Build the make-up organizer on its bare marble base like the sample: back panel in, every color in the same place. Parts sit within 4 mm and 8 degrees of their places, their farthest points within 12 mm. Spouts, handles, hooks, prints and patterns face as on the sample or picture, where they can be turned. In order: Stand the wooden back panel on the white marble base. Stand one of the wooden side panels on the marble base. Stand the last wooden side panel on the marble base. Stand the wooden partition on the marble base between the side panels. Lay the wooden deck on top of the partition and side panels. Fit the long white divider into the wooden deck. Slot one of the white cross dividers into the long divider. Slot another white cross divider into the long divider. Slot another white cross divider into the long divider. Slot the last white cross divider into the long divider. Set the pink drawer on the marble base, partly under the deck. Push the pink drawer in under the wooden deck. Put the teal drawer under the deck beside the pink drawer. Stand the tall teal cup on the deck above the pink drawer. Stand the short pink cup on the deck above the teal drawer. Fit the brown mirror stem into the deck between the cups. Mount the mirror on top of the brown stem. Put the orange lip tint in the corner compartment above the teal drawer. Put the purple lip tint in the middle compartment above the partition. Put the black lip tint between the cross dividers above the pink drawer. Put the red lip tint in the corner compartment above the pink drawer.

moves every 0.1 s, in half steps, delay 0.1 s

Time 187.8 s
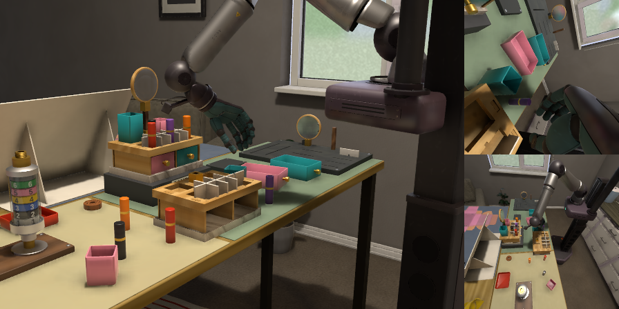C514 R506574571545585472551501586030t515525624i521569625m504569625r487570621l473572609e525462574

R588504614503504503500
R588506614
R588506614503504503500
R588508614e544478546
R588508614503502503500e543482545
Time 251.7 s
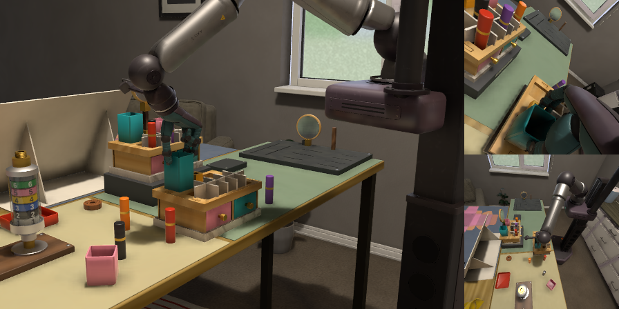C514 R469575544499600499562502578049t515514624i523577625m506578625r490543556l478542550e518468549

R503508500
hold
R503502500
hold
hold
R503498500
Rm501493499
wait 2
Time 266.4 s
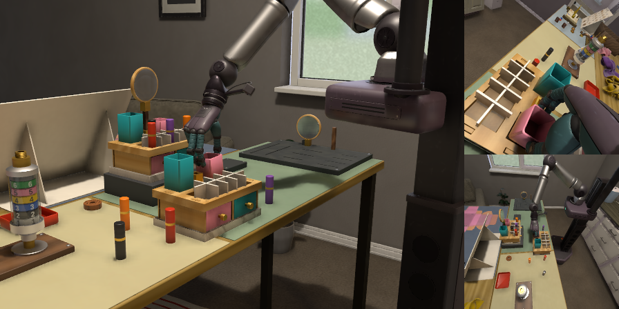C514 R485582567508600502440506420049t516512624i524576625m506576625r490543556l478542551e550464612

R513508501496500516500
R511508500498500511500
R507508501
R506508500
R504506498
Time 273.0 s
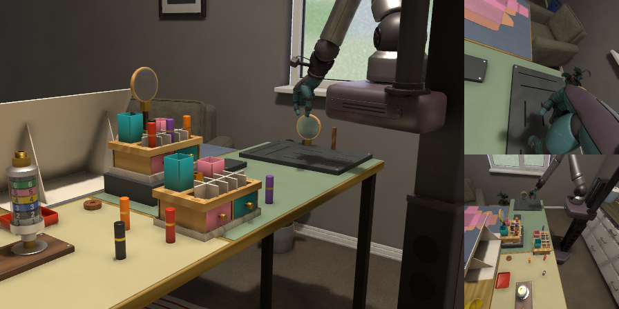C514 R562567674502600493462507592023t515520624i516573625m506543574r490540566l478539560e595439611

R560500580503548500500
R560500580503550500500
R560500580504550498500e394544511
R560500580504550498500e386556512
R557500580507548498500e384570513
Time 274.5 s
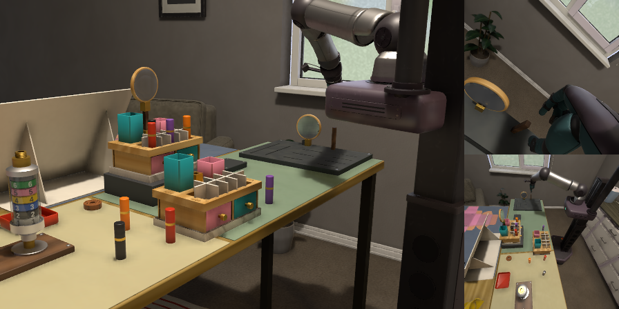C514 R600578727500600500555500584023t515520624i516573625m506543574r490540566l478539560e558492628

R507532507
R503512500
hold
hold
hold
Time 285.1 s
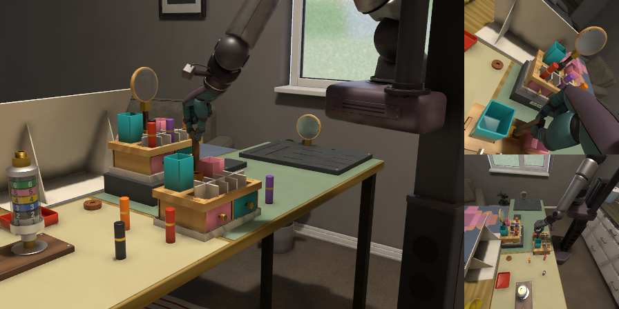C514 R478563556500600504433497574000t518537624i517558625m506545562r490543556l478542551e545436533

R503498500501470501500
R504498501500478500500
hold
hold
hold
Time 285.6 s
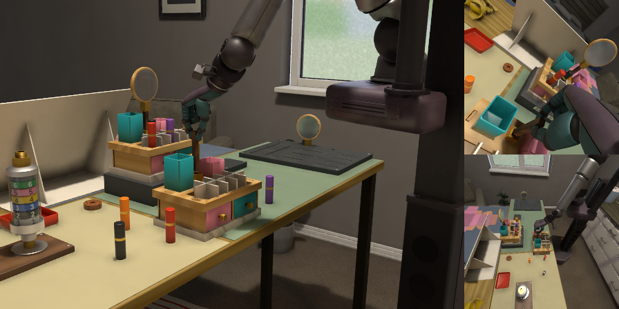C514 R478563556499600504422497563000t518537624i517558625m506545562r490543556l478542551e546436532

hold
hold
R501500501501494501500e500504489
R501500501501488501500e499504486
R504504501500488500500
R504504501
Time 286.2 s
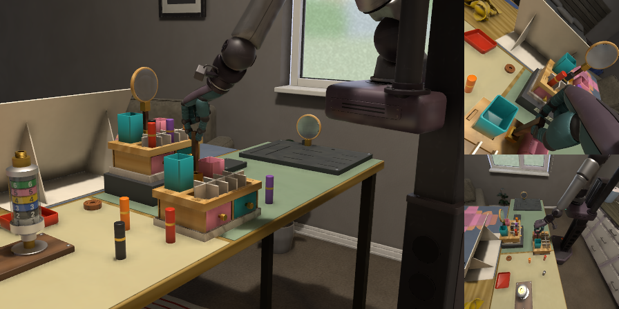C514 R478563556498600504420496560000t518537624i517558625m506545562r490543556l478542551e546436531

R504506501
R503506500
R503506500
R503506500
R501508501
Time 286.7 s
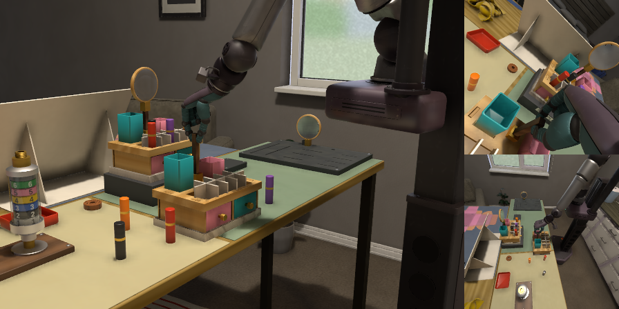C514 R478565556499600504418497558000t518537624i517558625m506545562r490543556l478542551e545437530

R501510501
R503510500
R503512500
R503514500
R503516500
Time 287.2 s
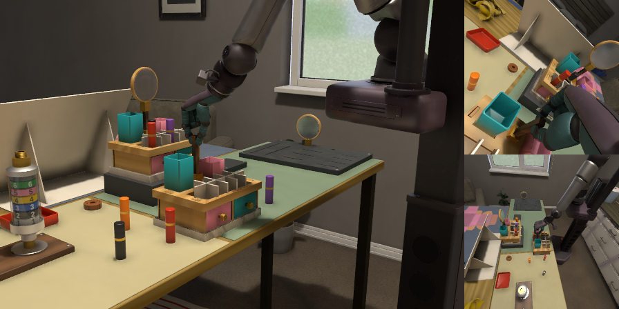C514 R478566556498600504419496558000t517537624i517558625m506545562r490543556l478542551e544438530

R503496500
hold
hold
hold
R504496501
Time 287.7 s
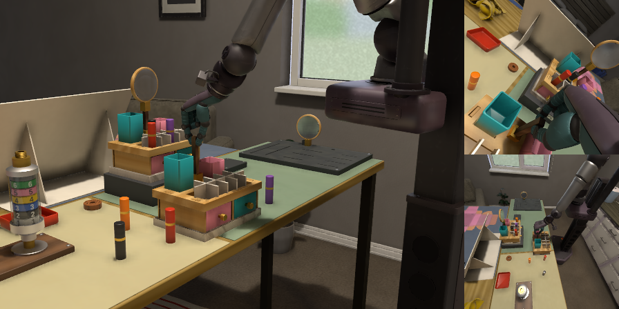C514 R478567556499600504418497558000t517537624i517558625m506545562r490543556l478542551e544438530

hold
Rt501512496i501488496
Rt499500500i500499500
Rt500498500i500502500
Rt500496500i500504500
Rt500492500i500507500m500499503r500499502l500499501
Rt499492500i499507500m500499506r500496504l501498505
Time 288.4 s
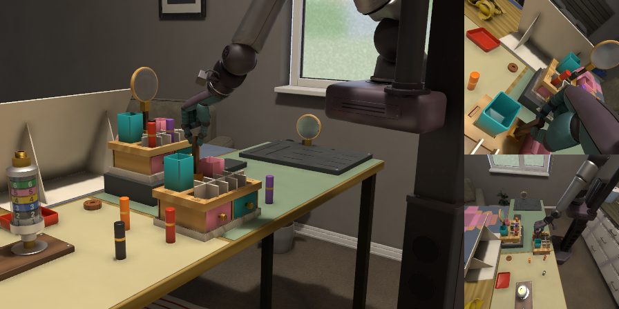C514 R478566556499600504419497558005t517534625i517561625m506545562r490543556l478542551e544438530

Rt498495500i498503500r500499505l500499504
Rm500500506r500499503l501498504
R503490500m500500502r500501504l500499504
R503476500m500500502l501499504
R503458500m500500502r500501503l500500503
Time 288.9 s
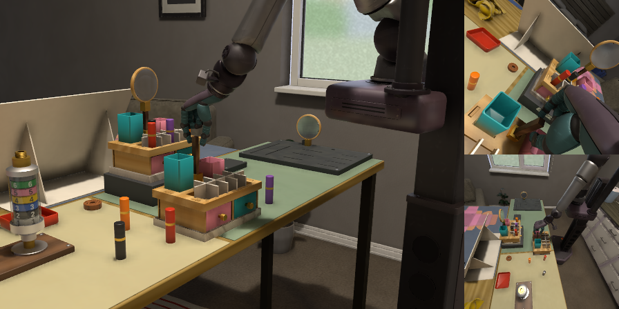C514 R478566556499600504418497558014t515527625i515567626m507544570r490541561l479539556e544438530

R503448500r500500502
R504452501m500500502l500500501
R504468501m500500502r500499501
Rr500499501
Rm500500502
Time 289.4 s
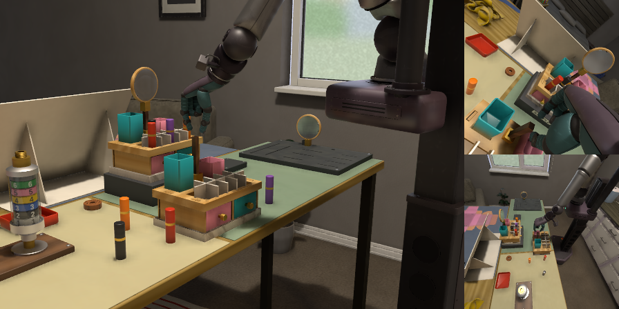C514 R478557556499600504419497558014t515527625i515567626m507544573r490541565l478539559e551432533

hold
hold
R500506500496500499500t500506500i500495500
R497512500493500499500
R497512500493500499500i500494500
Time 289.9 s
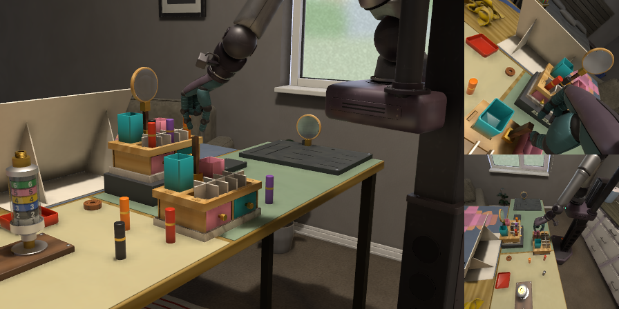C514 R478558556499600502418498558008t515531625i515563626m507544574r490540566l478539559e550432534

Rt500505500i501494500
Rt500505500i501494500
R503500500t500505500i501494500
Rt500505500i501494500
Rt499505500i500494500
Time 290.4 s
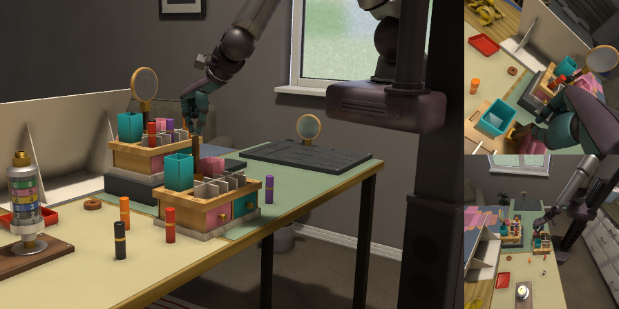C514 R478559556499600500418499558000t515537625i516555626m507544574r490540566l478539559e549433534

Rt499505500
Rt500505499i501493498
R503502500t501509497i502491497m500500497r500500497l501500497
R503506500t501505498i501495499
R503510500m500500497r500500497
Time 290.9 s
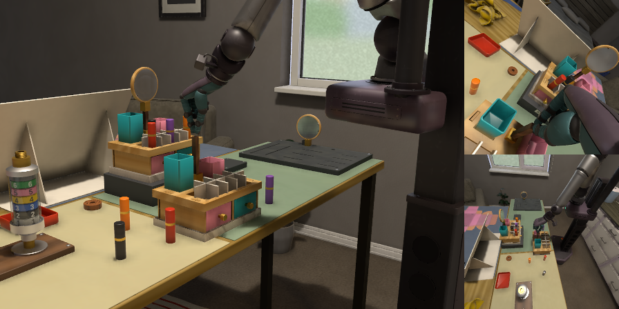C514 R478559556499600500418499558000t515540625i517551625m507544573r490540564l479539558e549433534

R503512500m500500497r500501498l500501498
R503512500t500504499i500499500m500500498l500501499
R503512500t500504499m500499500r500500501l500500501
R503512500t500505498i500498499m500499502
R503514500t502518493i503483493m500500501l500500501
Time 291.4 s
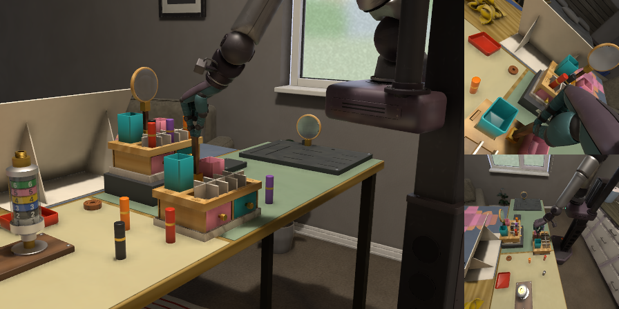C514 R477561556499600500419499558000t515540625i517551626m507543570r490541562l479540557e547434533

R504518498t501512496i502487495m500500499r499500499l500500499e488514483
R504520498t502514496i503486495
R504522498t502514495i503485494m500500498r500501498
R504520501t502516494i502484493
R506522500t500516494i499483493l500501499
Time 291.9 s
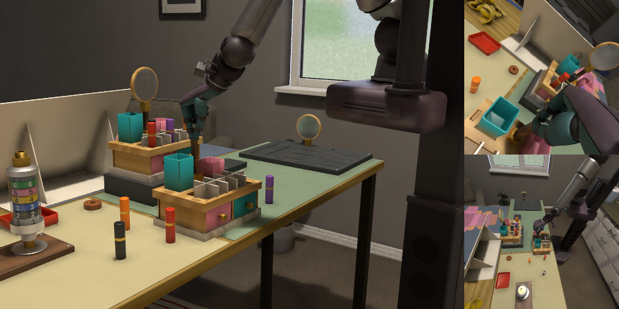C514 R477563556499600500419499558000t517541624i522550626m507543569r490541561l479539556e546436530

R506526500t500517493i499482492m500500499
R504524498t502515495i501485494r500500499
R503522500t503517493i502482492
R503518500t503512496i502488495
Rt503508498i502492497m500500501r500500501
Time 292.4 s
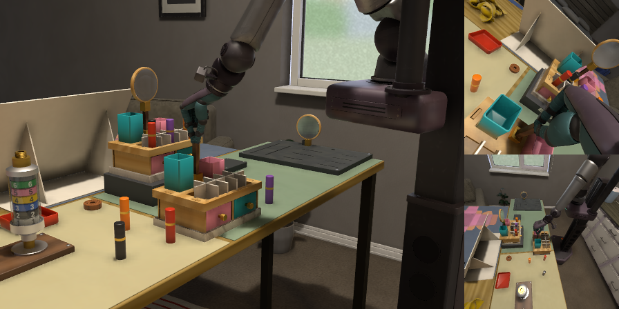C514 R477566556499600500419499558000t513541624i517549625m507543568r490541560l478540555e544438530

Ri501492497l501499501
R501500501t503509497i502491496
Rt503510497i502489496
Rt503511496i502488495
Rt503513496i502487495
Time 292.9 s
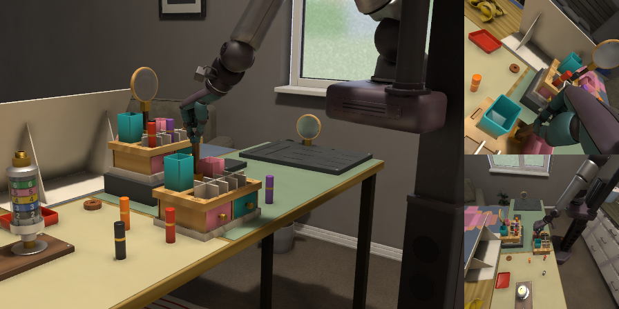C514 R477565556499600500419499558000t514541624i518550625m507543569r490541561l479539556e544438530

Rt502514495i501486494
Rt503515495i502485494l500501499
R506504500t502516494i501484493m500500499r500500499
R507508498t504517494i503483493
R508512500500500497500t503508498i501494498m499500500
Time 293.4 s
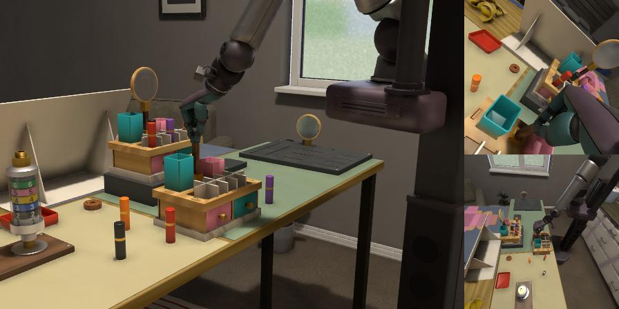C514 R477565556499600500419499558000t513541624i518549625m507544568r490541561l479540555e544438530

R507516498t503513495i501487494
R507520498t502508498i500491497m500500501r500500501
R506524500l500499501
R506528500t503510497i502489496
R506532500t503511496i502488495
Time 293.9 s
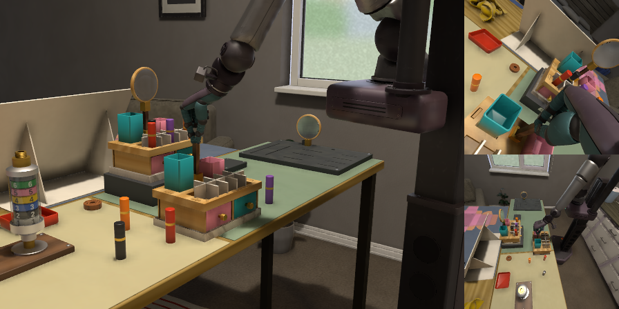C514 R478566556499600500419499558000t512542624i517550625m506543569r490541561l478540556e544438529

R506536500t504512496i503487495
R506540500t504513495i503486494
R497502503500500500500t503514495i502485493
R497502500t501515495i499484493m500500499r499500499l501501499
Rt500517494i497483493
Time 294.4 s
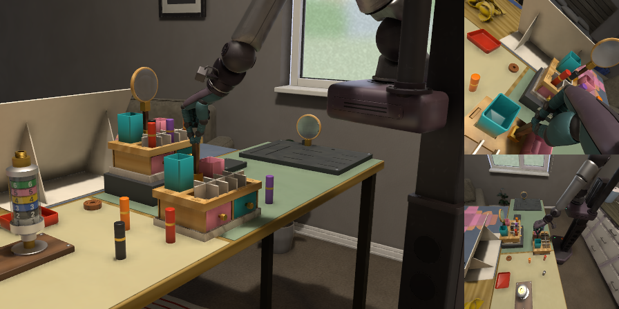C514 R477565556499600500419499558000t514541624i520549625m506544569r490541561l479540556e544438529

Rt503518493i500482492
Rt505520493i503482492r500500499l500500499
Rt506521492i504482491m500500499
Rt505522491i503481490
R501502501t505519493i502484493
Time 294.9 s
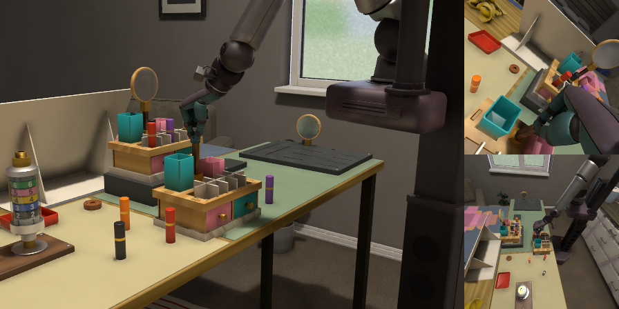C514 R477565556499600500419499558000t511540625i517548625m506544568r490541560l478540554e544438529

R503498503t505507497i501496498m500500503r500500502l500500502
R503490500t504495499i498511501m500500506r500498503l501498503
R501480501t503492500i497517502m500500506r500498504l501498503
R503470500r500499503l501499503
R504464501i499505500
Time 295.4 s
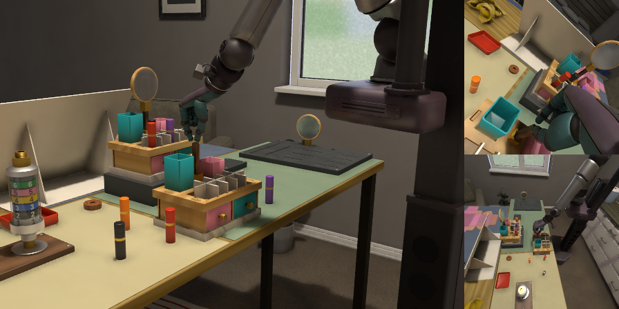C514 R477563556499600500419499558004t515534624i515562626m506543574r490539564l479538558e546436530

R504468501i500499499r500501501
Rr500501501l500501501
hold
Rr500500501
R503498500
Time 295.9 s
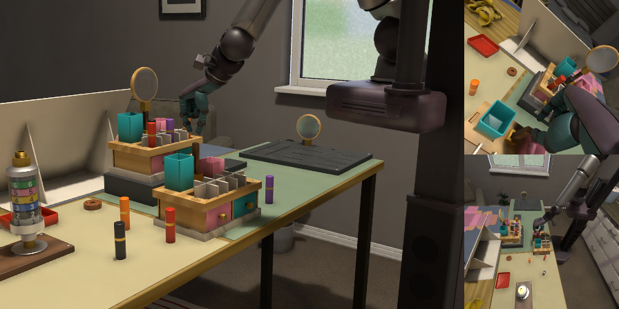C514 R477559556499600500419499558005t515533624i516561625m506543574r490540566l479539560e549433533

hold
B500498500
B502490500
B505477500
B508468500
B507470500
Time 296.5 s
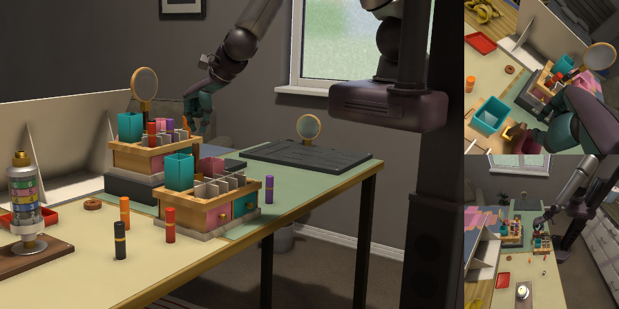C514 R481559560499600501419499558005t515533624i516561625m506543574r490540566l479539560e552433536

B504483500
hold
hold
hold
hold
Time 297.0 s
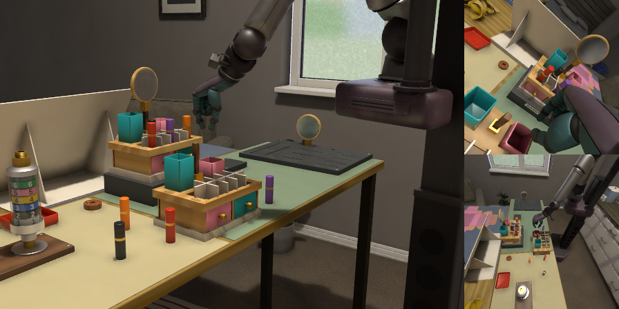C514 R484559566499600500419499558005t515533624i516561625m506543574r490540566l479539560e557433543

hold
hold
hold
hold
Rt500499500i500502500
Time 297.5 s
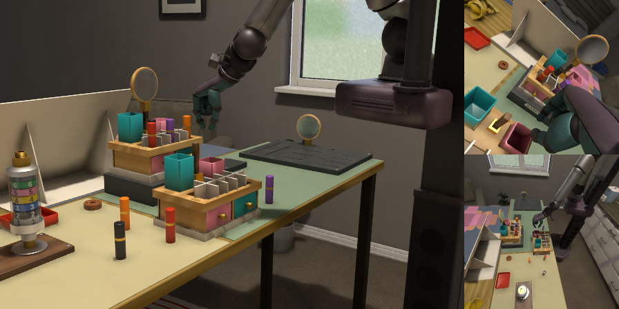C514 R485559566499600500419499558005t515533624i516561625m506543574r490540566l479539560e556433543

Rt500492501i500511502m499500508
Rt500477503i500525503m498508528
Rt500466501i503534501m498534546
Rt500465497i506530497m498556540
Rt500476496i506521496m500553522
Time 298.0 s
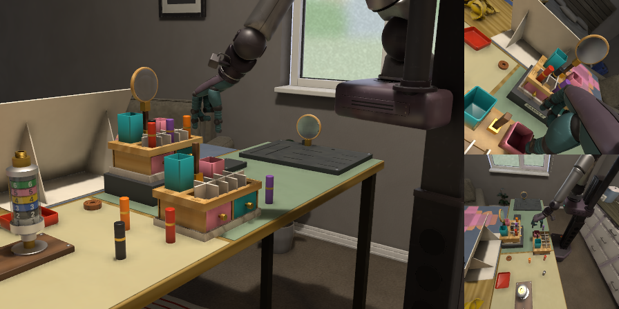C514 R485559566499600500419499558056t515506627i517591628m504562614r490540566l479539560e556433543

Ri505511497m503530504
Ri503507498m502513500
hold
R504492504t500509501i501491500m500490500
R510474512t500516502i500488501m500489500
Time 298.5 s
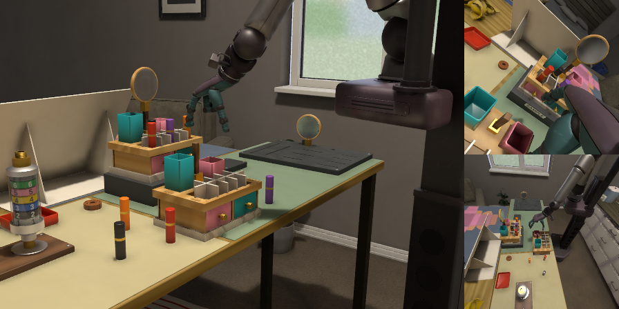C514 R485559566499600500419499558096t515488623i523605625m506606626r490540566l479539560e556433543

R520458532500504500500t500515501i500488500m500489500
R535450559500508500500t500512500i500489500m500489500
R549456586500512500500t500510500i500488500m500489500
R559468609500520500500t500512500i500488500m500488500
R567480622500526500500t500511500i500488500m501488500e527482527
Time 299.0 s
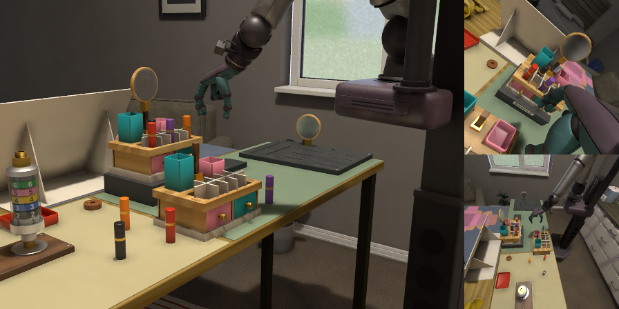C514 R491551579499600500422499563057t515511625i523582626m506584626r490540566l479539560e564427551

R570490627500530500500t500510500i500494500m501488500e514490521
R572498629500532500500t500502500i500495500m500494500e503496517
R572502629500532500500t500503500i500497500m500496500e494502519
R572506629500534500500t500501499m500498499e485506522
R573506630500534500500t501508498i500496499m500495498r500500498l500500498e480510525
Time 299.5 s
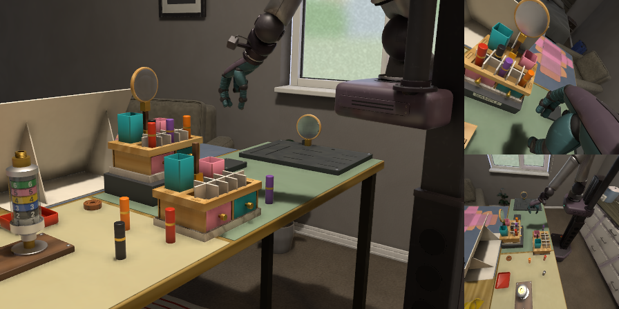C514 R503550602499600500436499577039t515519625i523573626m506573626r490540566l479539560e566426555

R573508630500534500500t500501500i500499500m500499500r500501500l500499500e474512528
R573506630500534500500r500500501l500500501e467518527
R572506629501534499500m500502501r500500501l500500501e461524527
R572506629501534499500e456528530
R572506629501534499500e441540522
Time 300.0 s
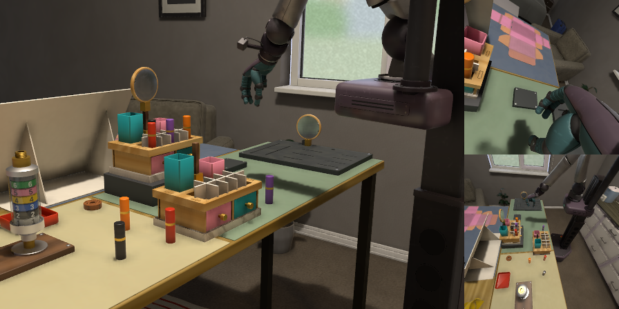C514 R519552632500600500459500591036t515521625i523572626m506572625r490540566l478539560e559429561

R572506629500534500500e431550521
R572506629500534500500e427560525
R573506630500534500500e431562540
R574506629501534499500e441560555
R574506629503534500500e446564564
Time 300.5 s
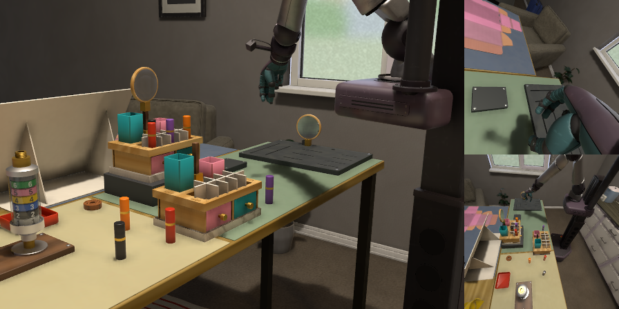C514 R532553656500600500479500598036t515521625i523572626m506572625r490540566l478539560e547438566

R573506627501534501500
R572506629500534500500
R572506629500534500500
R572506629501534499500e462592582
R572506629501534499500e472594589
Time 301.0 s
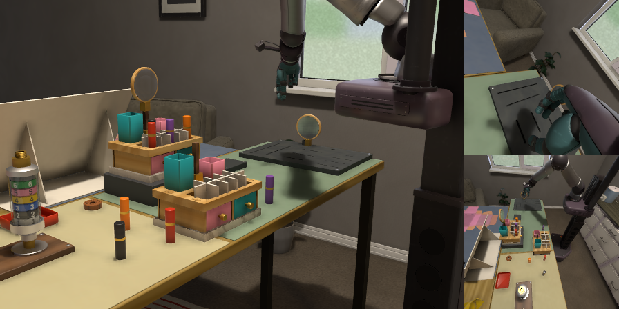C514 R547555685500600500506500600036t515521625i523572626m506572625r490540566l478539560e536456584

R572506629500534500500e482596593
R573508627500534500500e494598598
R573508627501534501500e507598602
R573510627501532501500e518600604
R572512629501532501500e534598608
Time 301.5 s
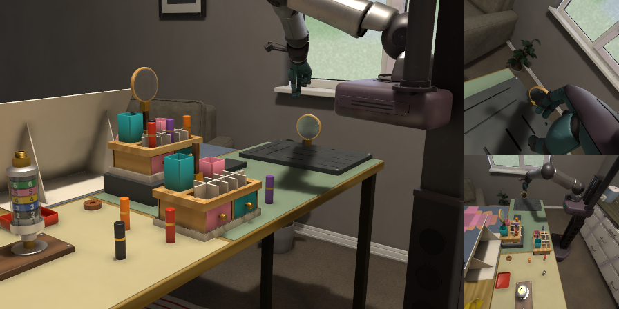C514 R561556712500600500529500596036t515521625i523572626m506572625r490540566l478539560e534476604

R570518627500532500500
R570526625501530499500
R567538619501524499500
R561554605501516501500
R549564583501510501500
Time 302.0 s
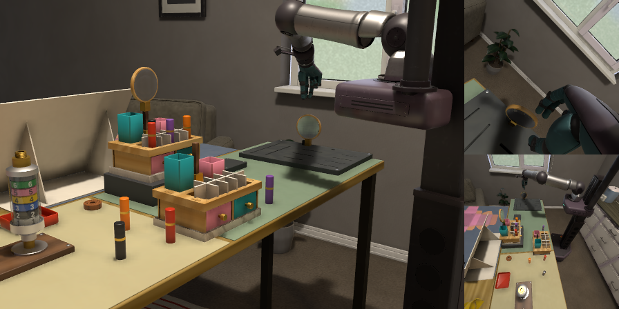C514 R574561735501600500546500589036t515521625i523572626m506572625r490540566l478539560e544491622

R530568553
R515558525
R506536508
R501516501
hold
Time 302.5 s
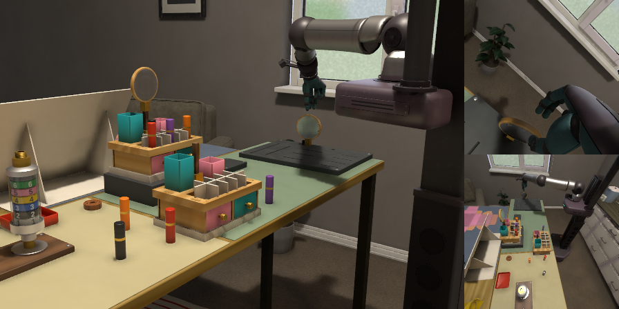C514 R579573744500600500549500587036t515521625i523572626m506572625r490540566l478539560e555503633

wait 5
R500496497
hold
hold
R501498496
hold
hold
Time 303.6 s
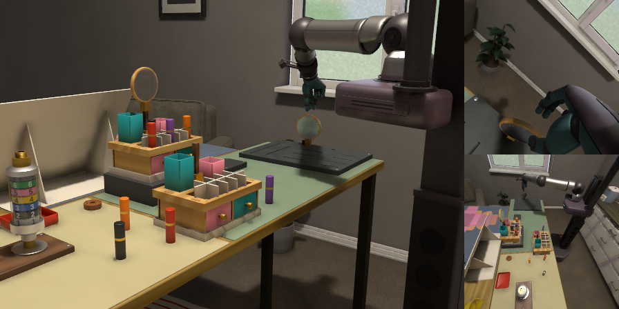C514 R579573744500600500549500587036t515521625i523572626m506572625r490540566l478539560e555503632

R500516497t500505500i500496500m500496500
R500534497t500506500i500495500m500495500e504530504
R501550496t500506500i500495500m500495500e506540505
R503554497t500505500i500495500m500495500
R501550496500502500500t500505500i500495500m500495500
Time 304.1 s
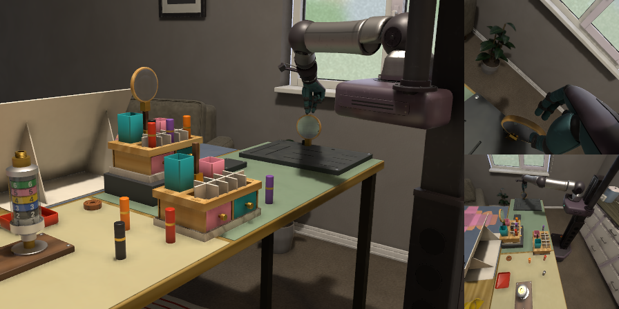C514 R578577744500600500549500587026t515526625i523567626m506568625r490540566l478539560e555506632

R500538497t500505500i500494500m500495500
R500522497t500504500i500494500m500494500
R501510499500500500500t500505500i500494500m500494500
Rt500505500i500494500m500494500
Rt500505500i500494500m500494500
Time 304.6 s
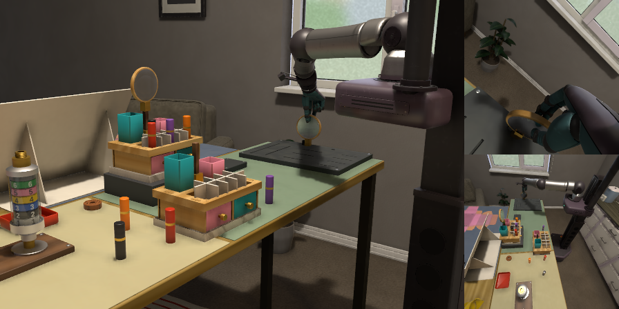C514 R579585744500600500550500587011t515533625i523559626m506559626r490540566l478539560e556510633

Rt500503499i500498499m500498499
Rt501510497i499496498m499496498r500500498l501500498
R500500497t502517494i498494497m499494496r500500497
Rt502518493i498492497m499492496r500500497l501500497
Rt502518494i498490497m500491496r500500497
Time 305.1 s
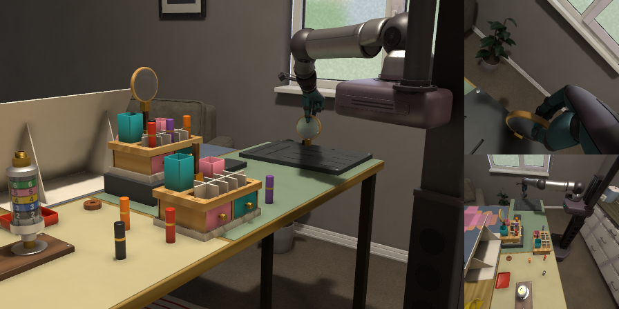C514 R578585744500600500550500587006t515535624i523557626m506557625r490540564l479539558e557511633

R501496499r500500497l501500497
R501484499i499490496r500500497
R501468499r500500497l500501498
R501450499r500500497l500500498
R501444496
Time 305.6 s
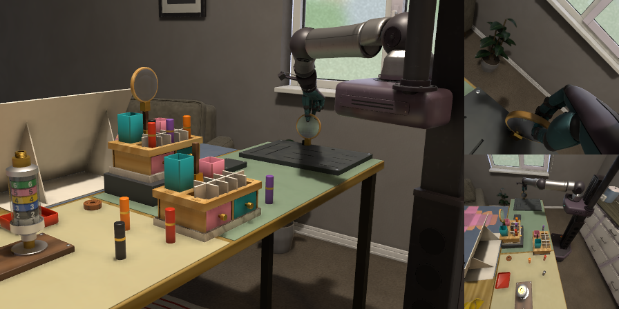C514 R578583744500600500550500587006t515535625i524556625m507556626r490540560l479540554e556508633

R501454496t502518493r500501498l500501498
hold
hold
Rr499501499l500501499
hold
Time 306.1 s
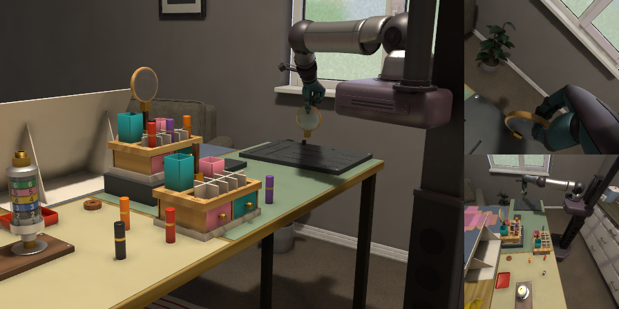C514 R578576744500600500550500587006t515535624i524556625m507556626r490541557l478541552e555505632

hold
Rr500502499
Re512480508
Re519460512
R501498499e525446517
Re533434520
Re530450517
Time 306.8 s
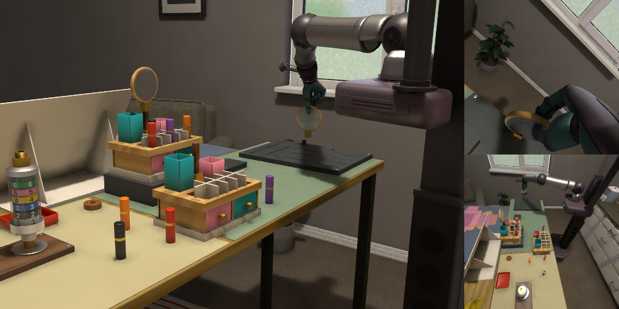C514 R579576743500600500550500587006t515535624i524556625m507556626r490543556l478541551e557500633

Re533452514
Re536458517
Re537462516
Re536468514
Re540470515
